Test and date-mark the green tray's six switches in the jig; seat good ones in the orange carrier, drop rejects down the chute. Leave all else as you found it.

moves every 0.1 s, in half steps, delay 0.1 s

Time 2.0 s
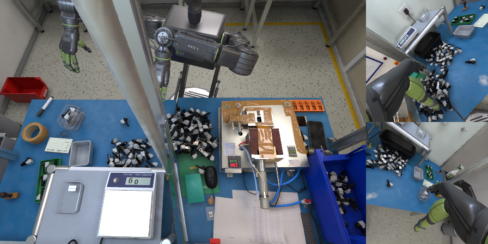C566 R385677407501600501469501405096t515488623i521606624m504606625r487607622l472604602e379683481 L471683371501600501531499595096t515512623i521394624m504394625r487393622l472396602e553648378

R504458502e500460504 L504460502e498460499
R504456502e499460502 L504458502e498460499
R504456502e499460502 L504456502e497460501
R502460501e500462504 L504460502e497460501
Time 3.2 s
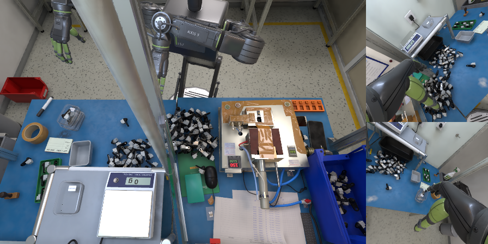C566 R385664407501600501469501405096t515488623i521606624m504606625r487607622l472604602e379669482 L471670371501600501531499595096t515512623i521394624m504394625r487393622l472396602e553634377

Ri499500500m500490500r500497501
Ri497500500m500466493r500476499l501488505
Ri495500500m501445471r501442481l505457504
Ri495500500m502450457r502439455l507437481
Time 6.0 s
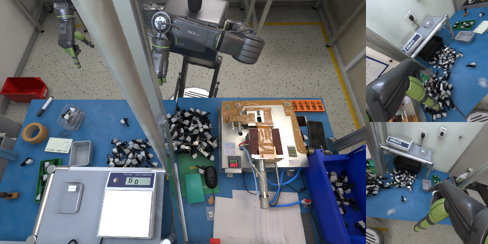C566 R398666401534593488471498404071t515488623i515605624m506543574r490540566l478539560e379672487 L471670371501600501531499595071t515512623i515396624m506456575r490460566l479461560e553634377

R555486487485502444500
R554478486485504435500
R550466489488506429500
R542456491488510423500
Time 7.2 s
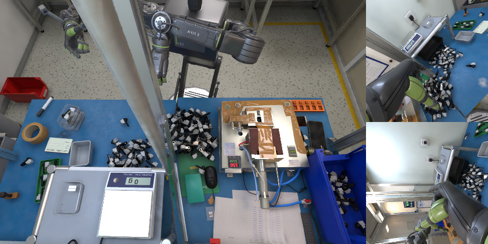C566 R407634388574448457478542412071t515488623i515605624m506543574r490540566l478539560e383677502 L471670371501600501531499595071t515512623i515396624m506456575r490460566l479461560e553634377

R476520435523510407500
R475552432531512408500
R480584432543514412500
R486612438552516416500
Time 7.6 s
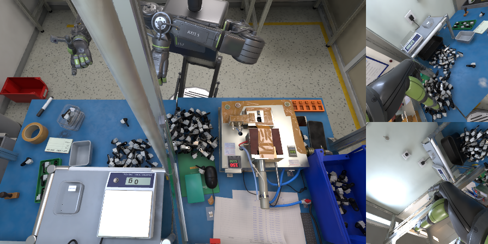C566 R398644371515425435514566427071t515488623i515605624m506543574r490540566l478539560e380678494 L471670370501600501531499595071t515512623i515396624m506456575r490460566l479461560e553634377

R495634451558516422500
R504646469562518423500
R506634487562524423500e496494471 Le497500501
R500604504557528423500e497490474
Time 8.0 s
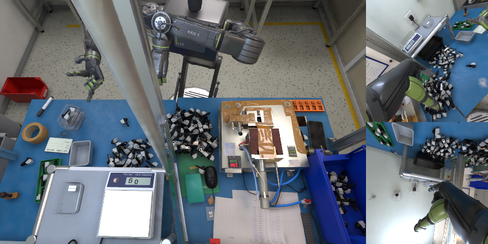C566 R396676362468467411549574455071t515488623i515605624m506543574r490540566l478539560e379678487 L471670371501600501531499595071t515512623i515396624m506456575r490460566l479461560e553634377

R493568514549532426500e498492477
R493550519546534429500e496498471
R498534523542534432500e498498472
R511528528540530435500e498500472
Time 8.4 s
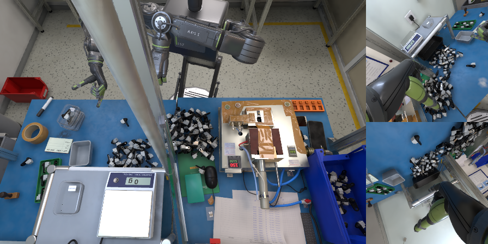C566 R394690366445515418572557462071t515488623i515605624m506543574r490540566l478539560e379677483 L471670371501600501531499595071t515512623i515396624m506456575r490460566l479461560e553634377

R523522531539526443500e500498473
R530516535540522450500e498502472
R535508537538516454500
R539504539535512459500
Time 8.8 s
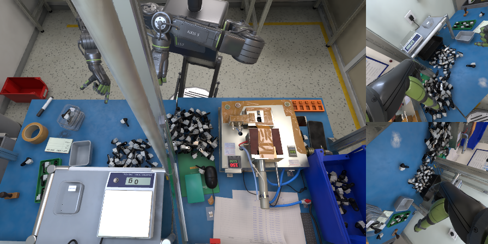C566 R400697375449565443586532460071t515488623i515605624m506543574r490540566l478539560e378677476 L471670371501600501531499595071t515512623i515396624m506456575r490460566l479461560e553634377

R539498539533510465500
R537496538530508470500e500504482
R533492534526506475500e500508482
R530492530521504479500
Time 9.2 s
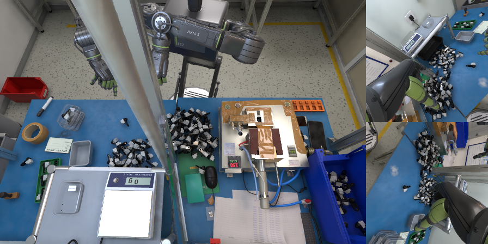C566 R407697382463584461589521461071t515488623i515605624m506543574r490540566l478539560e379677474 L471670371501600501531499595071t515512623i515396624m506456575r490460566l479461560e553634377

R524490525519502485500
R519492520515500487500
R515494514509500491500
R509494509504500495500
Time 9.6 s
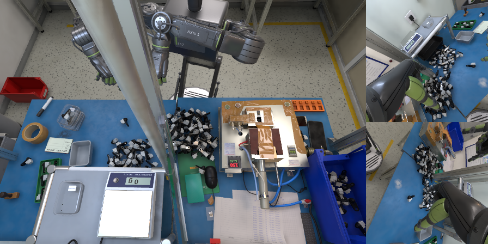C566 R412696388473592472591515462071t515488623i515605624m506543574r490540566l478539560e379677471 L471670371501600501531499595071t515512623i515396624m506456575r490460566l479461560e553634377

R505496504
hold
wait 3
R505496503
hold
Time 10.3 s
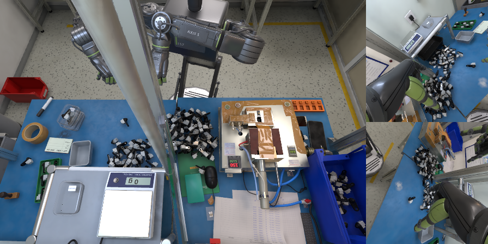C566 R412696388474593473591515462071t515488623i515605624m506543574r490540566l478539560e379677471 L471670371501600501531499595071t515512623i515396624m506456575r490460566l479461560e553634377

hold
hold
Rt500506502i500488502 L521506497501502503500t500494501i500507501
Rt500512502i500483502 L545516491503504508500t500488501i500512501
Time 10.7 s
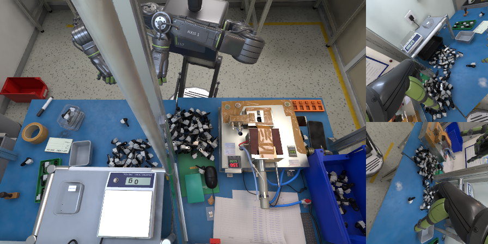C566 R412696389474593473591515462069t515489623i515603624m506543574r490540566l478539560e379677471 L472671370500600501531499595069t515511623i515398625m506456575r490460566l479461560e555634376

Rt500511501i500484501 L567526481504506511500t500487501i500512500
Rt500511500i500489500 L582532478505506513500t500489498
Rt500509499i500489500 L589538477505506513500t500490494i500506491
Rt500510500i500488500 L589538477505508513500t500494494e612556499
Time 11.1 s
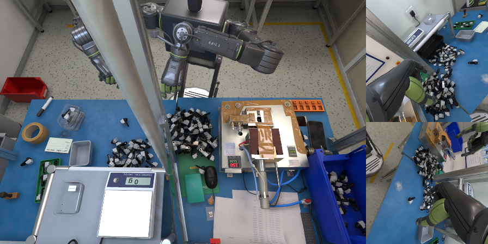C566 R413696388474593473591515462048t515502625i515586626m506543574r490540566l478539560e379677471 L485677366492600504535499594048t515497624i515411625m506456575r490460566l479461560e570641372

Rt500511500i500489500 L590538475506508514500t500494497i500504498e619560511
Rt500512500i500488500 L590540475506508514500t501487498i501512498m500500497r500500498l500499498
Rt500510500i500487500 L587538476505508513500t500500498i500500499m500500499r500500499l500499500
Rt500509500i500488500 L582536478505508513500t498503498
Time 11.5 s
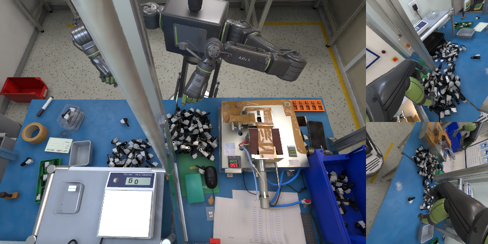C566 R413696389474593473591515462027t515515625i515571626m506543574r490540566l478539560e379677471 L504686360482598509541499591032t516486619i516421619m506456573r490460566l479461559e596654374

Rt500510500i500494500 L570530483504506511500t498506498i499493499m500500502r500500501l500500501
Rt500510500i500496500 L556522485503504508500t499503499m500500501
Rt500508500 L541516489502502505500
Rt501508498i502489497m500500499r500500499l500500499 L526510493503502504500t501501500
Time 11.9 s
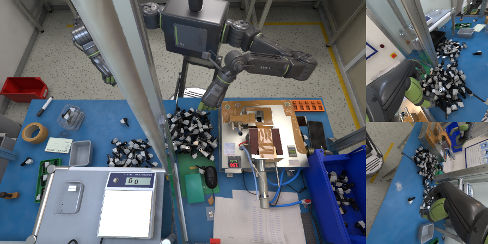C566 R413696388474593473591515462011t515526625i515562626m506543574r490540566l478539560e379677471 L518692356474596512544500590040t514491617i515415618m506456574r490460566l478461559e614666383

Rt500504500i500500499m499500500r499500500l501500500 L512504499
Rt500508498i501493498m500500499r500500499l501500499 L504500502500500500500
Rt501515495i502488495m500500497r500500497l500500498
Rt500502499i499500500m501500500r501500500l500500501
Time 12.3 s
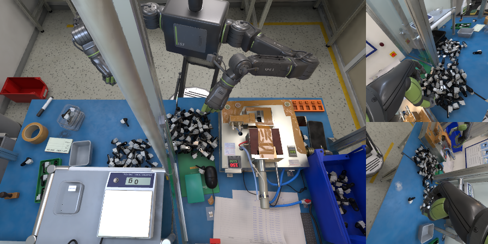C566 R413696388474593473591515462000t516537623i517553623m506543573r490540565l479539559e379677471 L520693356473595513545500589041t515492617i515415618m506456574r490460566l478461560e617668386

Rt499495502i498509502m500500501r500500501l500500501
hold
Ri499506502
hold
